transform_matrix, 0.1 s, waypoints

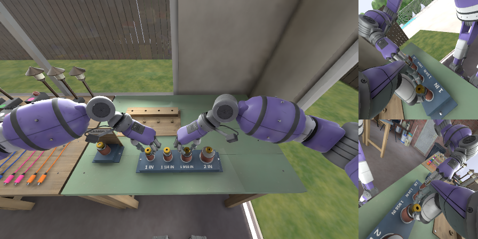R 379 -32 99, 0 -1 -100, -13 99 -1, 17, tips 14 32 124, 24 63 125, 6 63 124, -10 40 61. L 377 124 98, 0 1 -100, 12 99 1, 25, tips 16 -27 124, 24 -67 125, 6 -67 125, -10 -41 58. Base. Head 0 48. Camera 150 0 529, 67 0 -74, 0 -100 0
right matrix: -0.992 -0.127 0.004 0.379 -0.127 0.992 -0.006 -0.032 -0.004 -0.006 -1.000 0.099; gripper: 0.017; thumb: 0.014 0.032 0.124; index: 0.024 0.063 0.125; middle: 0.006 0.063 0.124; ring: -0.010 0.040 0.061
left matrix: -0.992 0.123 -0.002 0.377 0.123 0.992 0.010 0.124 0.003 0.010 -1.000 0.098; gripper: 0.025; thumb: 0.016 -0.027 0.124; index: 0.024 -0.067 0.125; middle: 0.006 -0.067 0.125; ring: -0.010 -0.041 0.058
base: 0.000 0.000 0.000
head: -0.001 0.837

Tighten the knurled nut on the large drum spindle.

right matrix: -0.888 0.460 0.004 0.379 0.460 0.888 0.002 -0.032 -0.002 0.003 -1.000 0.099; gripper: 0.002; thumb: 0.017 0.041 0.122; index: 0.023 0.058 0.124; middle: 0.006 0.059 0.123; ring: -0.010 0.041 0.058
left matrix: -0.888 -0.459 -0.007 0.376 -0.459 0.888 0.006 0.123 0.004 0.009 -1.000 0.098; gripper: 0.026; thumb: 0.015 -0.028 0.124; index: 0.024 -0.066 0.125; ring: -0.010 -0.040 0.066
head: 0.005 0.833
